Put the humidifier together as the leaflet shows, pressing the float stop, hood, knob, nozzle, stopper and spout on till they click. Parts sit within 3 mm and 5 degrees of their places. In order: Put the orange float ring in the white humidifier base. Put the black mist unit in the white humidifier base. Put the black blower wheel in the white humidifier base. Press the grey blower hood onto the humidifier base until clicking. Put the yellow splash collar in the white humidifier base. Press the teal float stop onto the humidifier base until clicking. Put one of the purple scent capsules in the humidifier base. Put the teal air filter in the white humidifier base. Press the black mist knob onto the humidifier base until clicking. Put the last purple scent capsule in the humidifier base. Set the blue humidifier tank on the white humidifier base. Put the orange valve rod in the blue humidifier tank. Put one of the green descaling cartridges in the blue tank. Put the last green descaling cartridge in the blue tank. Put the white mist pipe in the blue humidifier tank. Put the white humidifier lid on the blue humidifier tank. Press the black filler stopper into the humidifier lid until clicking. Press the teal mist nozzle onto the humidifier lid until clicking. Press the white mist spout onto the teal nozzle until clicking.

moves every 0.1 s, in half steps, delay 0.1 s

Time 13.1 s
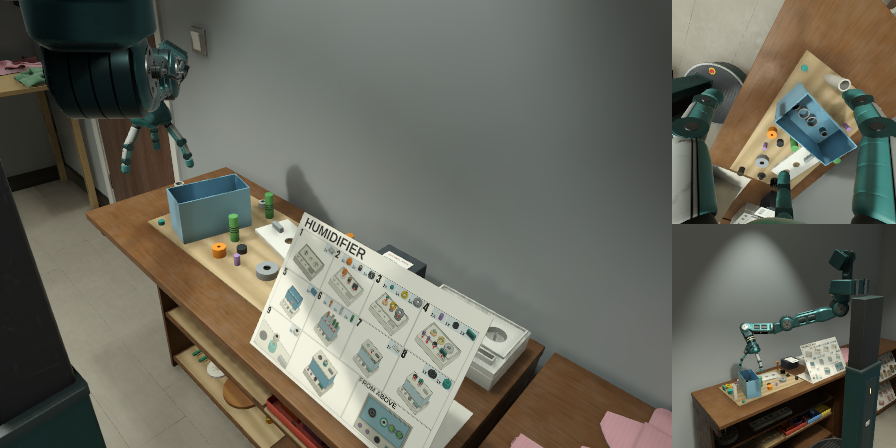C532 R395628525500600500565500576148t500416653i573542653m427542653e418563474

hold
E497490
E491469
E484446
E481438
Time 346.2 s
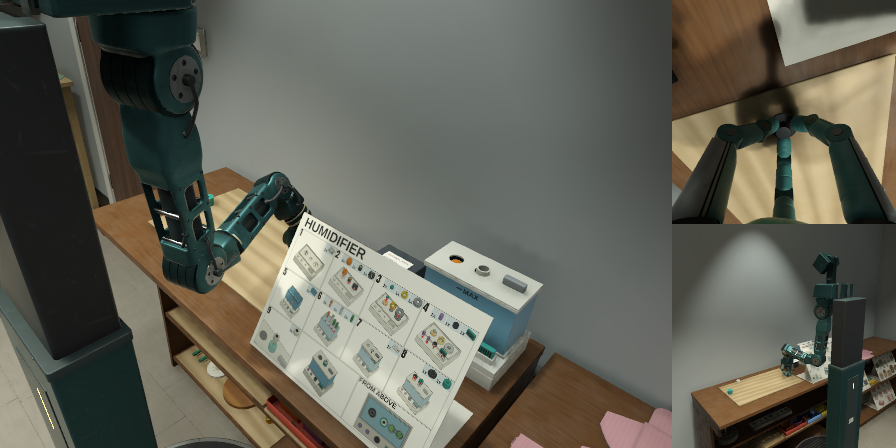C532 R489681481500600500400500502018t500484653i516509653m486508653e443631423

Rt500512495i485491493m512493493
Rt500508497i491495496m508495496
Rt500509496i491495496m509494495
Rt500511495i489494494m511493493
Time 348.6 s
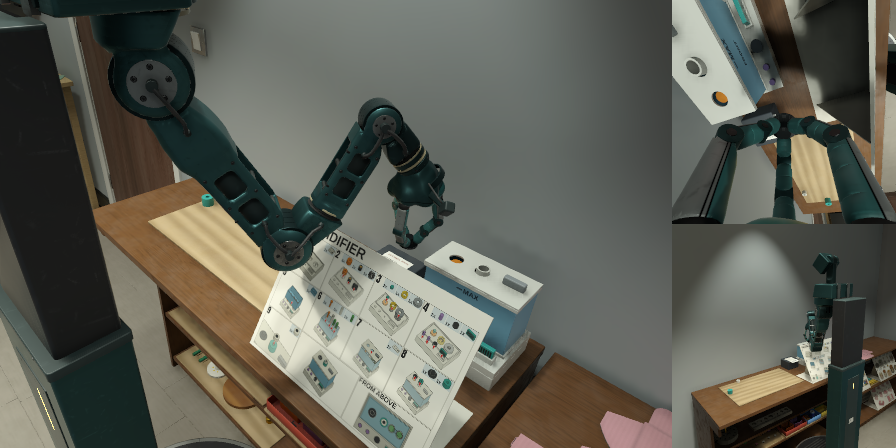C532 R545620438503599510401502515013t500486652i512507652m487508652e487617426

R583468488499544508500i488492493m510491494
R583486521493550508500t500512494i487492492m511490493
R577504549491554507500t500513493i485491491m513489492
R562524566489556506500t500515492i484490489m515488490
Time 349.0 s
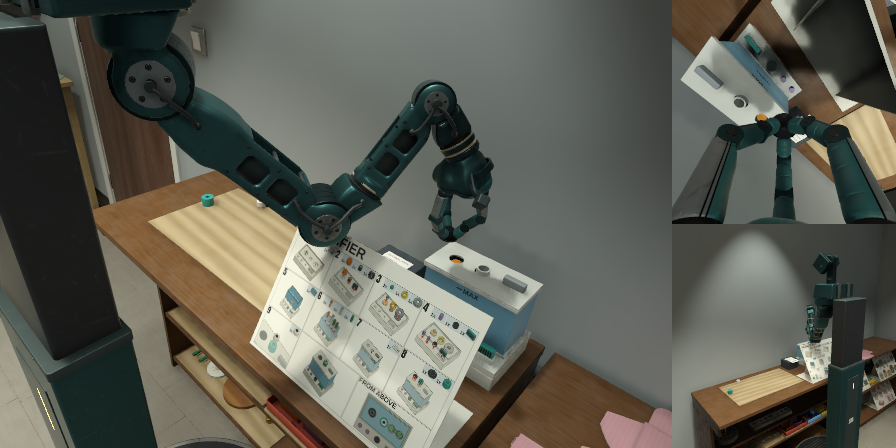C532 R562617440499600507413496549012t500486652i512507652m487508652e501604432

R548542571488556501500i483489489m516488490
R530562561489552499500m516487489
R516576543493546498500m516487489
R506574523496532498500m515487489
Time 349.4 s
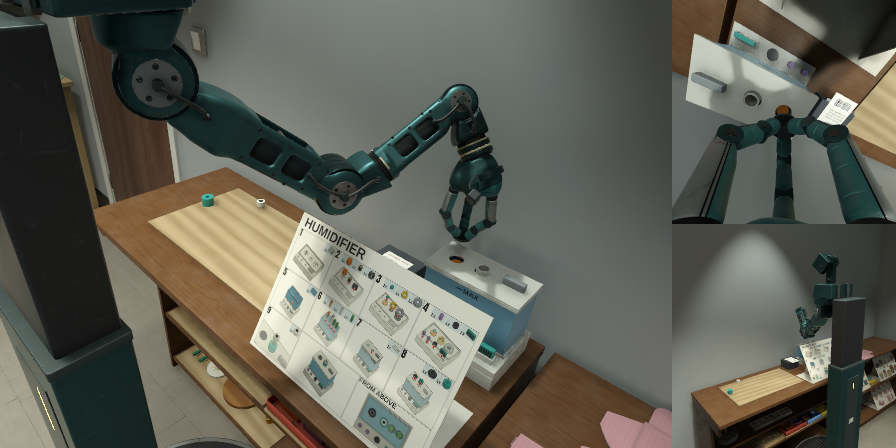C532 R570629452499600501438499579012t500486652i512507651m487508652e503597442

R500556510499514498500m515487490
R498532504499504498500t499513494i486491492m512489492
R498514501t499511495i489493494m510490494
R500504500i489493494m510490494
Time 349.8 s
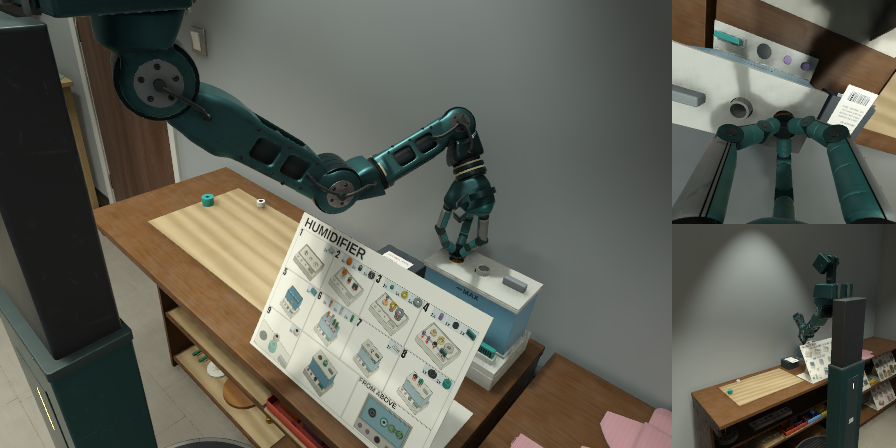C532 R570637453500600500444500583012t500486652i512507652m487508652e502599443

Ri488492493m510490494
Ri488492493m510490493
Ri489492493m510490493
Ri489492493m510490493
Ri489492493m510490493
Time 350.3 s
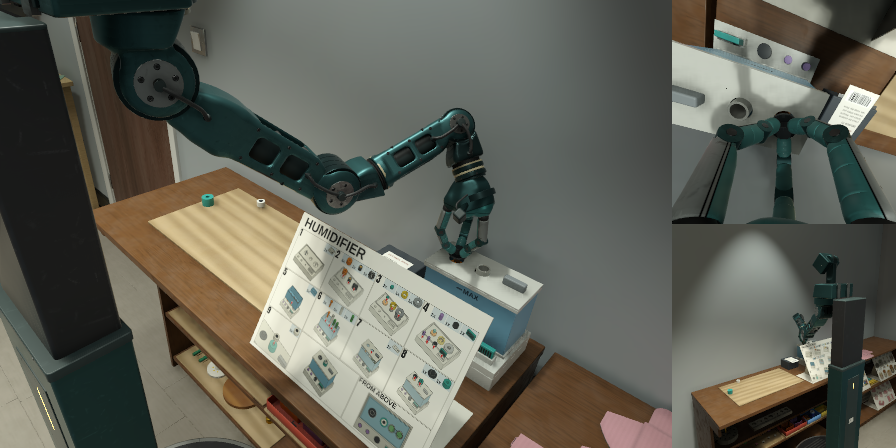C532 R570637453500600500444500583012t500486652i512507652m487508652e502599443

Rt499511495m510490494
R499504498499500498500m510490494
R498508497496500495500m510490494
R499510498t499511494m510489493
R500510500t499511494m510489493
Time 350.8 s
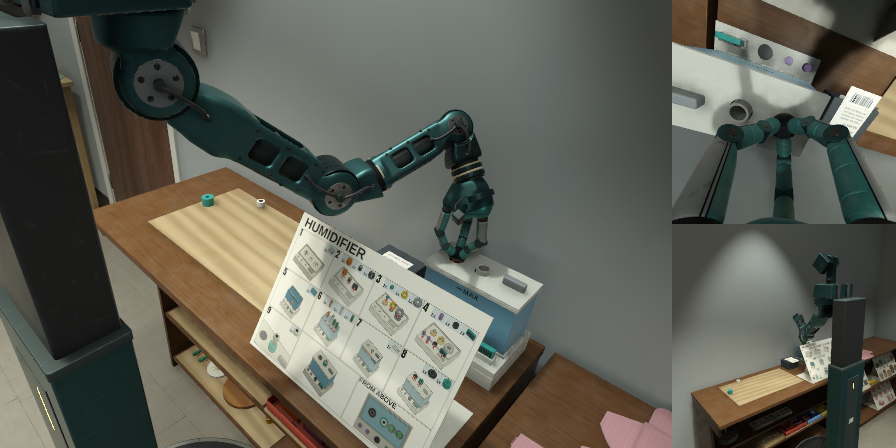C532 R570638453502600498444503583013t500486652i512507651m487508652e501600443

R500508500t499511494m510489493
R500508500t499511495i489493494m510489494
Rt499511495i489493494m510489494
Rt499512494i487492492m511488492
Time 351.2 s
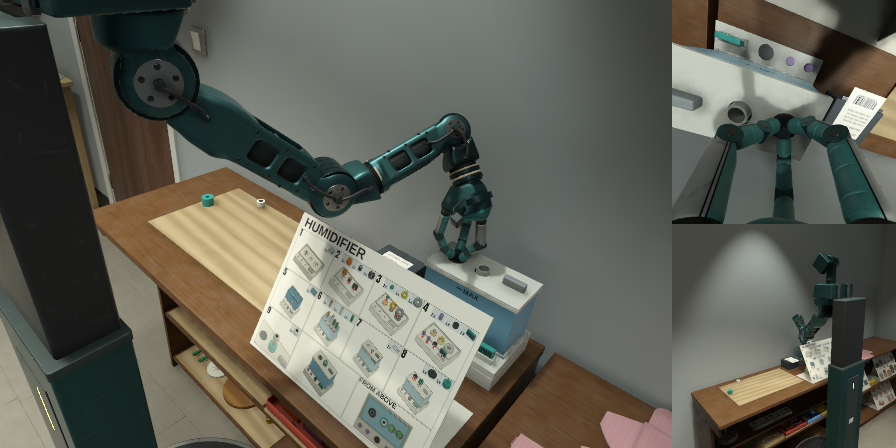C532 R570639453502600498444503583012t500486652i512507651m487508652e501600443

Rt499514493i485491491m513487491
Rt499515492i484489489m514486489
Rt499516492i483489489m515485489
R499506498t499521489i477486484m521482485
R500508500t499521488i477485483m521482484
R500514500t499521488i477485483m521482484
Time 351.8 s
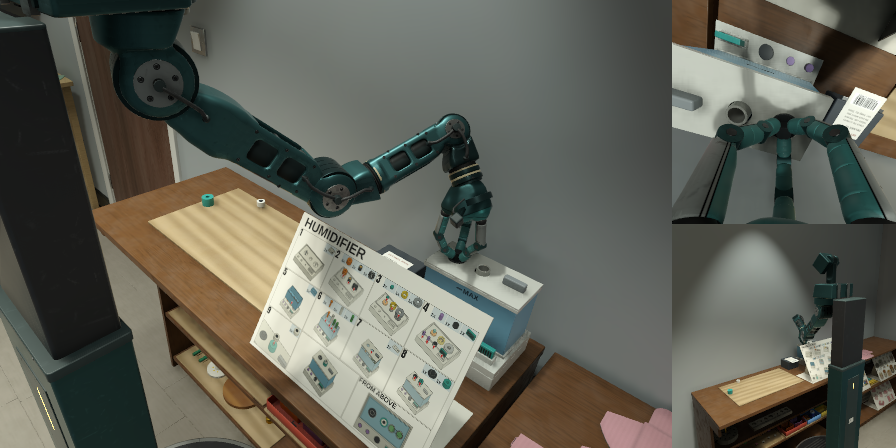C532 R570639453503600498444503583011t500486652i512507651m487507651e501600443

R500520500t499520488i477486483m521482483
R500526500t499520488i477486483m521482484
R500530500t499520489i477486484m521482485
R500534500i476486484m524486484
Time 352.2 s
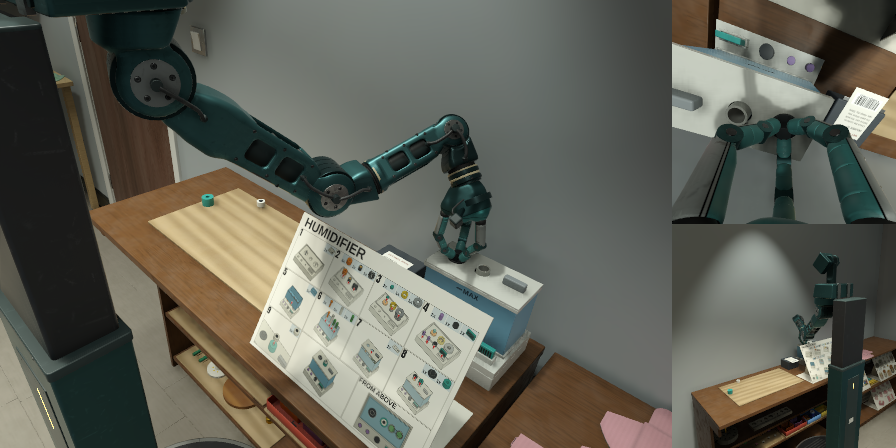C532 R570640453504600498444504583011t500486652i511507651m487507651e500600443

R500536500
hold
hold
R500528500
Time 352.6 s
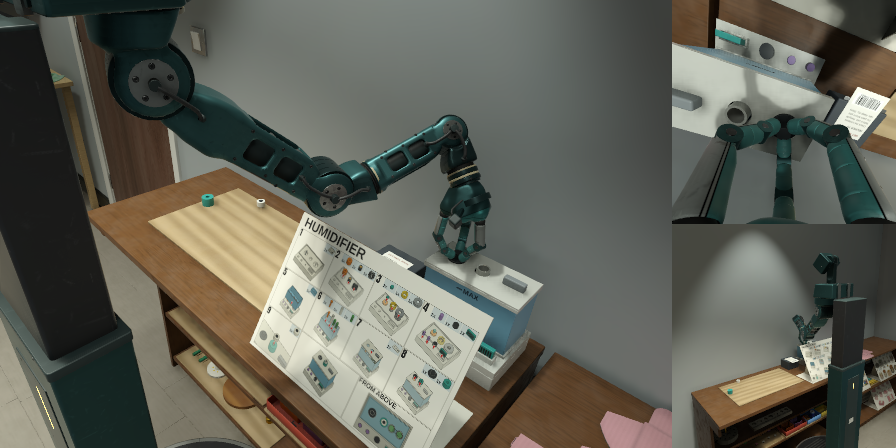C532 R570640453504600498444504583011t500486652i511507651m487507651e500600443

R500516500
R499510498
R499506498
R499504498
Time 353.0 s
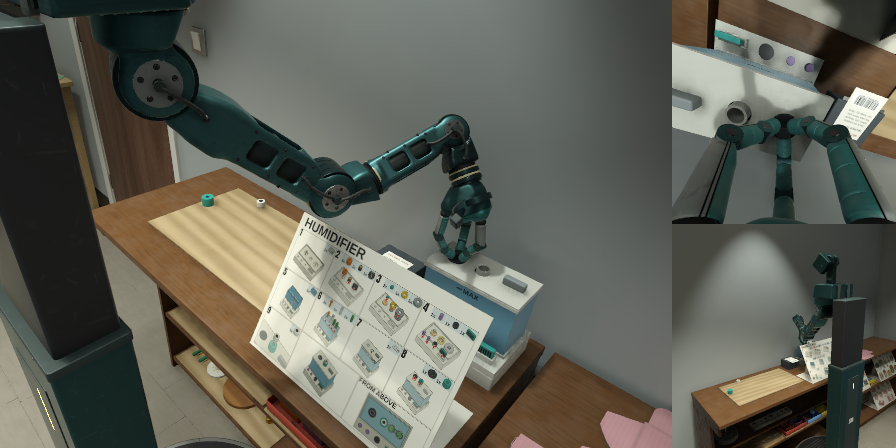C532 R570640453503600498444503583011t500486652i512507651m487507651e500601443

hold
hold
R500500500500500500500
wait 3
Rt500516491i481489488m519489488
R500502500t500506498i493496497m507496497
R499504498t500499500i501500500m499500500
Rt500499500
Rt500498500i501501500m499501500
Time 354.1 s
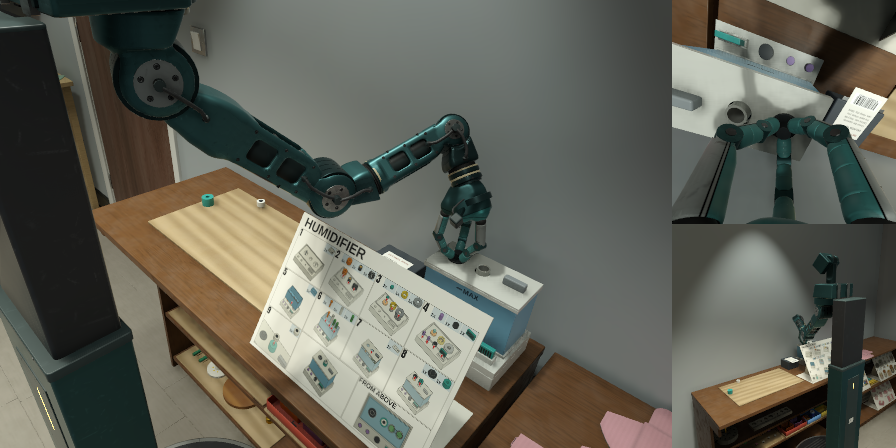C532 R570640453503600498444503583015t500484652i513508651m485508652e500601443

Rt500498500i502501500m498501500
Rt500493500i505503500m495503500
Rt500486500i512507501m488507501
R500504500t500482500i520511501m481511501
Rt500485500i524514501m477513501
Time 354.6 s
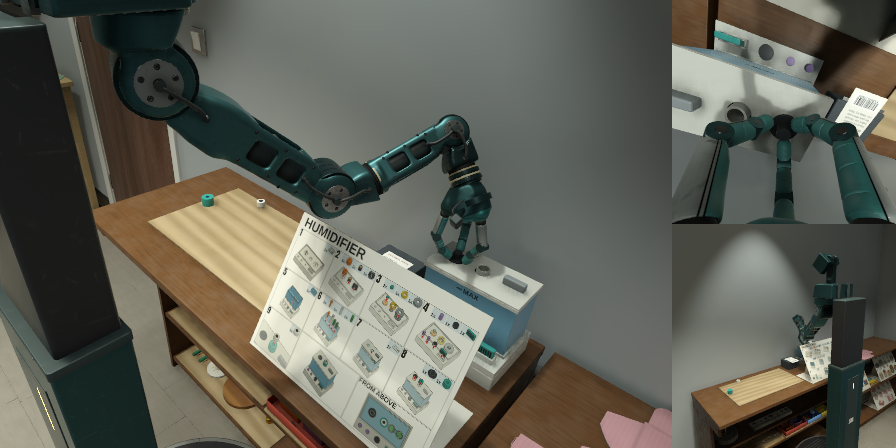C532 R570640452503600498444503583040t500470652i523513652m475514652e500601442

Ri512507500m488507500
Rt500497500i503501500m498501500
Ri497498500m504498500
R500496500
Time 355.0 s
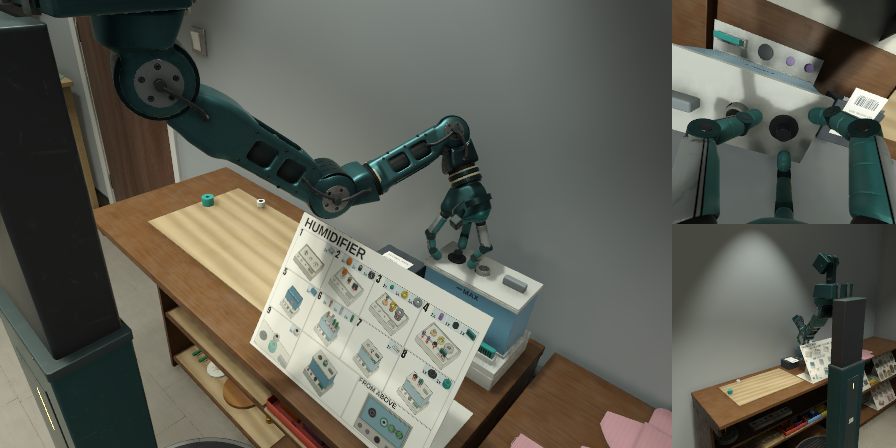C532 R570640453503600498444503583062t500462652i534520652m465520652e500601442

R500490500
R500476503
R495462509500498500500
R484452528500488500500
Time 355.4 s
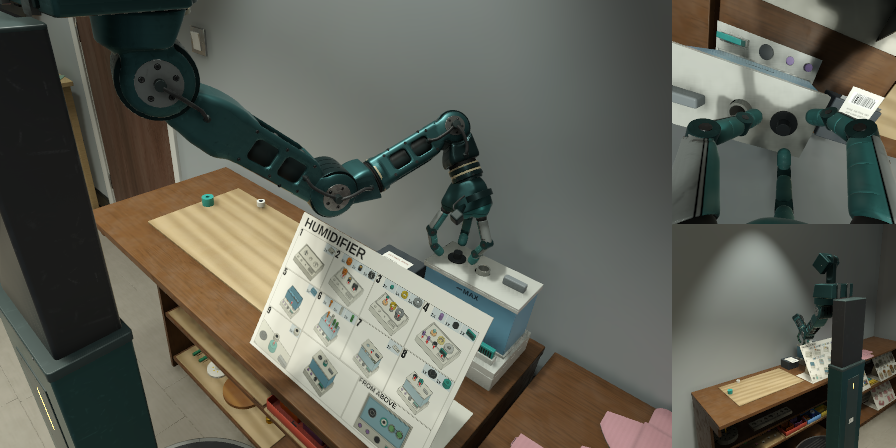C532 R569635453503600498443503582059t500462652i533519652m467519652e501600443

R472448548498476501500
R459446568500464503500
R452446581500454503500
R444452585500444503500
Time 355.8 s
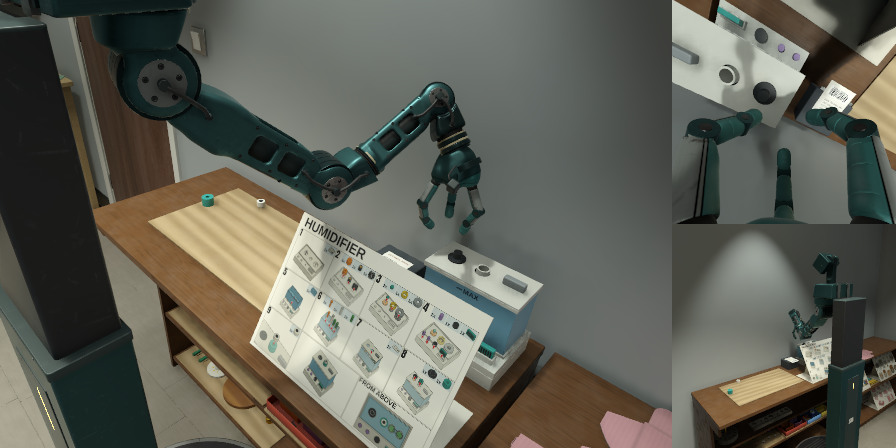C532 R561624467502600498425503566059t500462652i533519652m467519652e498599450

R440458585500438503500
R432466582500436503500
R428470580500432503500
R421478575501432502500
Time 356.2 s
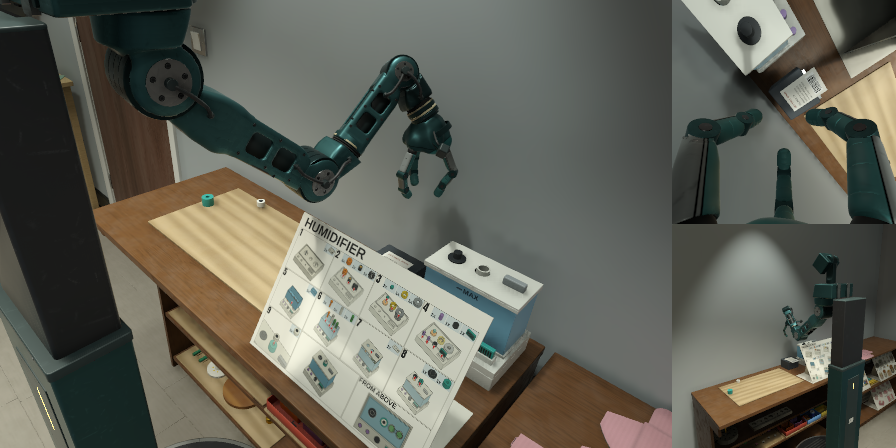C532 R547616485502600498403502523059t500462652i533519652m467519652e490601458

R417484573501432502500
R412494566500434503500
R410502563501436504500
R408518557502444503500
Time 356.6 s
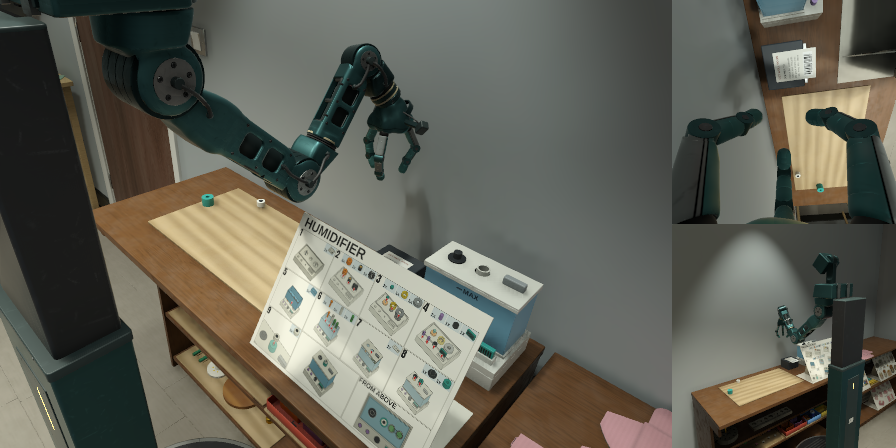C532 R528614499501600499404501474059t500462652i533519652m467519652e481605462

R410532553501452502500
R416550546501458502500
R426568538501464502500
R445584528501472502500
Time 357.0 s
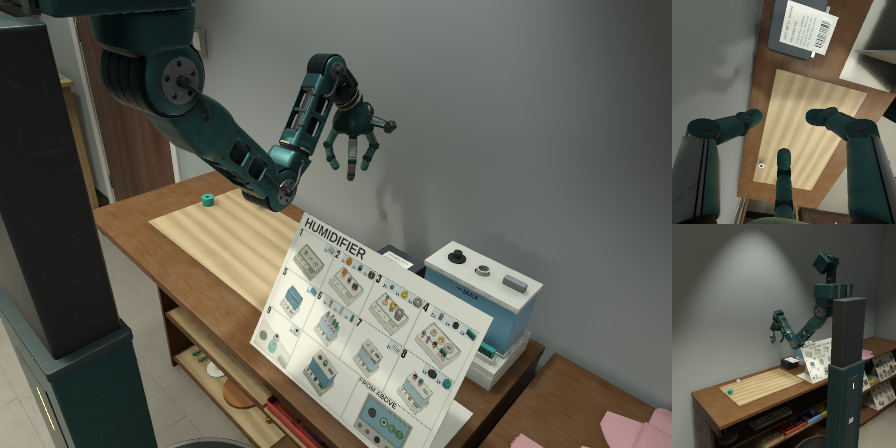C532 R510624509501600499417501444059t500462652i533519652m467519652e469613460

R464590518501482502500
R480578510501492502500
R491562505
R497534500
